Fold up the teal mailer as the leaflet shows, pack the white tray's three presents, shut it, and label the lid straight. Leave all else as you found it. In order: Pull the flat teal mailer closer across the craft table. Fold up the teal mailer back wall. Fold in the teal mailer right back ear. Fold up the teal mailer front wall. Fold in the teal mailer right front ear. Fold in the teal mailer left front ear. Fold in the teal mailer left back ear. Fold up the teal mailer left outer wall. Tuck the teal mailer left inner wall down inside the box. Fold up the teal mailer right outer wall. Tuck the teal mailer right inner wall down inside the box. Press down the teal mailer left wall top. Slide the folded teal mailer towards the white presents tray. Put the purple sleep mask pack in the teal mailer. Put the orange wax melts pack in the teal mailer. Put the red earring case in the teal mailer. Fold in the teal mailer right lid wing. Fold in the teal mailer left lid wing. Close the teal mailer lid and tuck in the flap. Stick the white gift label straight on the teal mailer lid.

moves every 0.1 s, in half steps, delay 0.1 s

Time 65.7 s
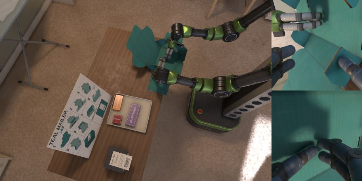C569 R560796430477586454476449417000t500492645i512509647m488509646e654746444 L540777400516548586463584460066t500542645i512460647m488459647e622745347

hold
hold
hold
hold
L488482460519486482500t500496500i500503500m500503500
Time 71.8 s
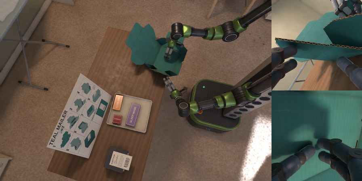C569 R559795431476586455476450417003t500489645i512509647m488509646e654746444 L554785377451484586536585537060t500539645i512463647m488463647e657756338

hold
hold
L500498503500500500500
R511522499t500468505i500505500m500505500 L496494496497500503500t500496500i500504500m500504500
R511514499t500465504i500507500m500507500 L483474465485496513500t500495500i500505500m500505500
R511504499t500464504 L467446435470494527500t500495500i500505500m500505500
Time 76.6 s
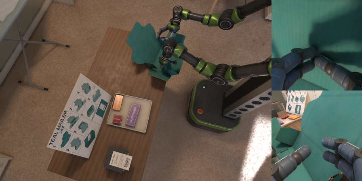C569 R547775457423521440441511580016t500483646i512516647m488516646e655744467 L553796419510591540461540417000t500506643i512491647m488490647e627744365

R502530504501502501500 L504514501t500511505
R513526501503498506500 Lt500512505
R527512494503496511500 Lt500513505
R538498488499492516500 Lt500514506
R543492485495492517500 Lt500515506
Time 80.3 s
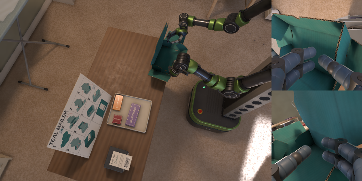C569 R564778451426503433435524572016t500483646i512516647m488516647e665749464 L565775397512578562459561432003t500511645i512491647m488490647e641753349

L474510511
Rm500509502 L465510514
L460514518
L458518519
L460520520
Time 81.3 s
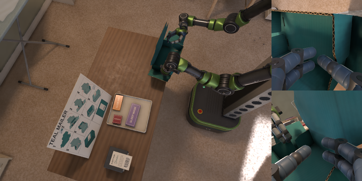C569 R564778451426503433435524572016t500483646i512516647m488516647e665749464 L553781403513578562459561432003t500510645i512491647m488490647e632749353

L494510503
L499508501
hold
Lt500503501
hold
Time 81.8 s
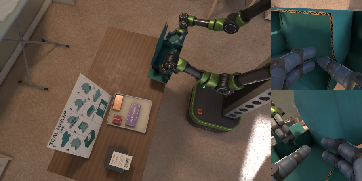C569 R564778451426503433435523572016t500483646i512516647m488516647e665749464 L552782404512578562459560432002t500509645i512491647m488490647e631749353

hold
hold
R500508497506500505500
R500512497513500512500
R501514496519498517500 Lt500504502
R501516496522498520500
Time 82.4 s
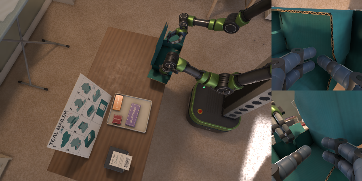C569 R565779451426503433434518573016t500483646i512516647m488516647e665749463 L552782404512578561459560432002t500509645i512491647m488490647e631749353

R501516496522498520500
R500516494522498520500 Lt500504501
R500516494524498519500
R498516496524498519500
R498514496518500513500m500508502
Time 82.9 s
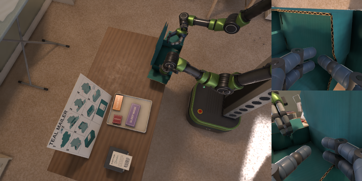C569 R565780451426503432432497574016t500483646i512516647m488516647e666749463 L552782404512578562459560432003t500510646i512491647m488490647e631749353

Lt500504501
R499510499
Rm500505501
Rm500504501
Rm500503501
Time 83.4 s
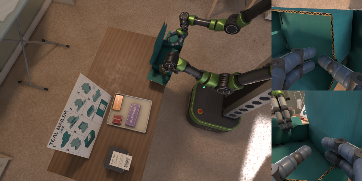C569 R565780450426503433433489573017t500483646i512516647m488519648e667750462 L552782404512578562459560432003t500511646i512491647m488490647e631749353

Rm500502500
Rt500503500i500497500m500496500 L501502499t500508501i500496500m500496500
R499512499497500497500t500508497i500495498m500493497 L501494499t500518500i500487500m500488500
R499512499494500495500t500515494i500489496m500487495 L501482499t500529499i500480500m500480500
R499512499493500493500t500518491i500486494m500485494 L503470497t500537497i500476500m500476500
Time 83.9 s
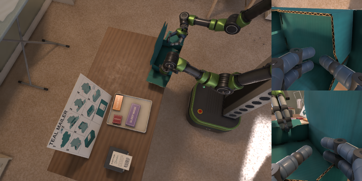C569 R565781450426503433433489573008t500488644i512513646m488513646e667750462 L552782404512578562459560432017t500518645i512484647m488484647e631748353

R499512499491500492500t500511495i500491497m500491497 L507458495506496497500t500533496i500482500m500482500
Rt500503499i500496499 L528442490522476485500t500517498
Rt500498502i500499501m500498500 L559430483544452470500t500496502
R503512497t500496503i500501501m500500501 L592434473559432456500t500487503
R503512497t500495503i500502501m500501501 L617444466567424450500
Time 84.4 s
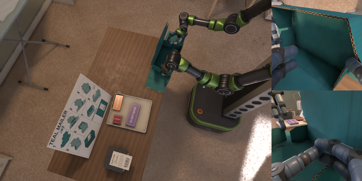C569 R564781451426503433433493574000t500497641i512506644m488508644e666749463 L557772403509568572474572435069t500549644i512463647m488463647e636751349

Rt500495502i500503501m500501501 L631458457571420446500t500493501
Rt500495502i500504502m500501501 L629472447574420445500
Rm500502501 L590500428574418445500
Rt500497501i500503501 L545530409574418445500
Rt500497501 L499558394574418445500
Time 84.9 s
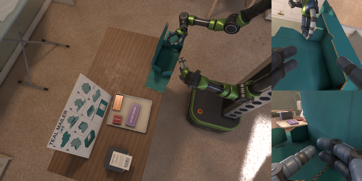C569 R565781451426503433433493574002t500490644i512510646m488510646e666749463 L578766393480530593529593476059t500539646i512462647m488463647e669757340

L472574391574418445500
Rm500501501 L457584396572416447500
L447590409572416447500
Ri500501500 L438600441571416448500
Rm500502500 L435604473567420450500
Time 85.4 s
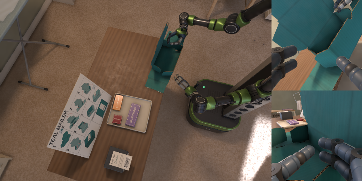C569 R565781451426503433433494574005t500488645i512511646m488510646e666749463 L570779374437502577556571543059t500539646i512462647m488463647e680756343

L452582494551440462500
L472552501
hold
hold
hold
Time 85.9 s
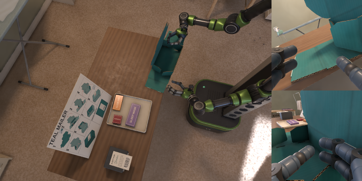C569 R565781451426503433433494574005t500488645i512512646m488510646e666749463 L562791371416500554548544576059t500539646i512462647m488463647e681756342

hold
L493490510481524515500
L487480520463548531500
L477472528448568545500
L475470531444576549500
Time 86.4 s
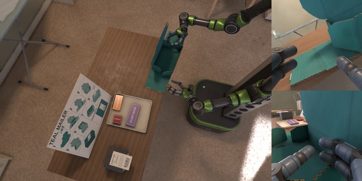C569 R565781451426503433433494574006t500488645i512512646m488510646e666749463 L562790373424498565553556564059t500539646i512462647m488463647e674757341

L473468532440580551500
L473466535440580551500
L473466535440582551500
L474468538440580551500
L474470541440580551500
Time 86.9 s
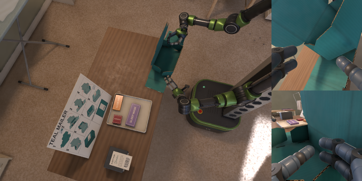C569 R565781451426503433433494574006t500488645i512512646m488510646e666749463 L558784381466510594546589507059t500539646i512462647m488463647e651755338

L475474545439580552500
L477482549439580552500
L478492553442576550500
L479502562456556536500
L481508569
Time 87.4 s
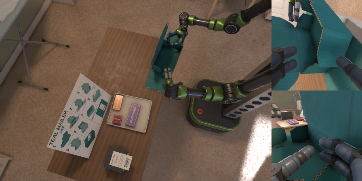C569 R565781451426503433433494574006t500488645i512512646m488510646e666749463 L554781390507543590503590457059t500539646i512462647m488463647e634751342

L489510574
L502508578497504503500
L516504574
L532502569
L544502559
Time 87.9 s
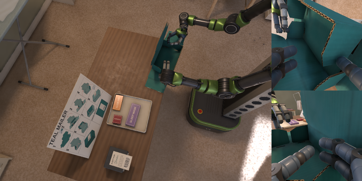C569 R565781451426503433433494574006t500488645i512512646m488510645e666749463 L554783404513550585493586450059t500539646i512462647m488463647e632750348

L555502547
L557502533
L549502520
L516500506
L478500491
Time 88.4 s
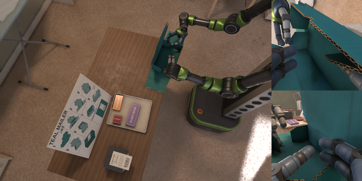C569 R565781451426503433433494574006t500488645i512512646m488510645e666749463 L563783411513550586492586450059t500539646i512462647m488463647e640752348

L446498470
L434498448
L441496431
L461496416503496497500
L489488396519480482500
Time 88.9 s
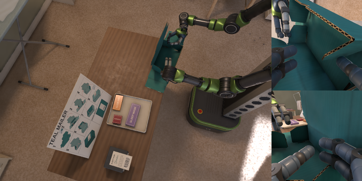C569 R565781451426503433433494574006t500488645i512512646m488510645e666749463 L554783404513550586493587451059t500539646i512462647m488463647e632749347

L511476381538460467500
L505450375554444452500
L486426382563436446500
L459406393565434443500
L450404400567434442500
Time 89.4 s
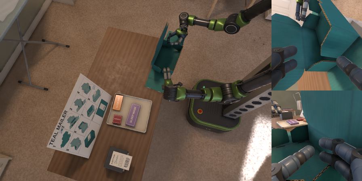C569 R565781451426503433433494574006t500488645i512512646m488510646e666749463 L552774382494523597526594479059t500539646i512462647m488463647e636751337

L462428408567434442500
L486466417568434443500
L526526442568434443500
L558578469568434443500
L583614492568434443500
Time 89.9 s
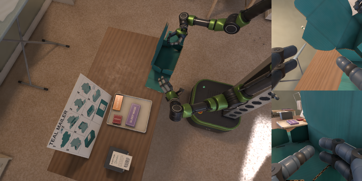C569 R565781450426503433433494574006t500488645i512512646m488510645e666749463 L547765366454491588557574537059t500539646i512462647m488463647e649755334

L592630503567432442500
L594634507567432442500
L585636510567432442500
L555638517567432442500
L520632523562436443500
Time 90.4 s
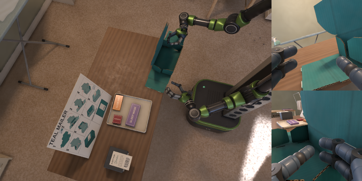C569 R565781451426503433433494574006t500488645i512512646m488510645e666749463 L562789366416485552548523584059t500539646i512462647m488463647e677756342

L499602518546452458500
hold
hold
L499508501
hold
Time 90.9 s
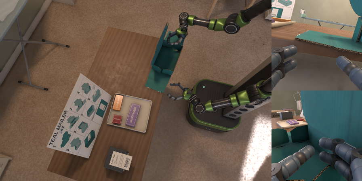C569 R565781451426503433433494574006t500488645i512512646m488510646e666749463 L563805368404495526527492596059t500539646i512462647m488463647e680756340

hold
R499512499t500499500m500502501 L486498509
R497512497500500500500t500497501i500501501m500503501 L472496515
R496510499500500503500t500495501i500504501m500505501 L460494520
R494510497t500494500i500505500m500507501 L459492522497500500500
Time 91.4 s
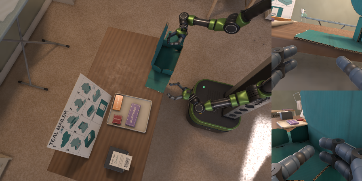C569 R564781451426503433433493574007t500487645i512513647m488510646e666749463 L561805369404495526526492596059t500539646i512462647m488463647e677756340

R496510499500500503500t500495500i500504500 L467480516486504504500
R497510497t500496500m500509502 L479466508474508511500
Rt500497500m500510502 L489460501465516514500
Rt500497500m500510502 L486456501464522519500
Rm500509502 L475462504467528519500m500498501
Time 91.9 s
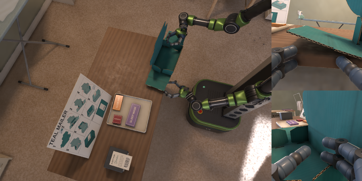C569 R564780450426502433433492574016t500482645i512517647m488514646e665749463 L557800371405494531531506595058t500539646i512462647m488464646e677756340

Rt500498501m500508502 L462466512470530516500
Rm500507502 L448468518474530514500
L445476525476526511500
L454482523479522511500
L460480526479518514500m500501500
